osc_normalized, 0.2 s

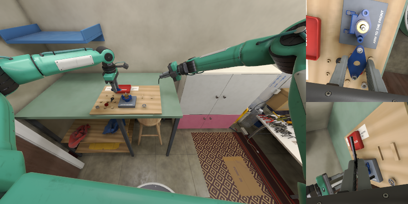R 761 20 178, 21 84 -50, -11 -48 -87, 4. L 639 305 140, 0 -1 -100, -99 -12 0, 32. Camera 138 10 535, 71 8 -70, 11 -99 0

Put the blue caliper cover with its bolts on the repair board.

[-0.002, 0.004, 0.001, 0.000, 0.000, 0.000, 1.00, -0.021, 0.297, 0.001, -0.002, 0.003, 0.000, 0.56]
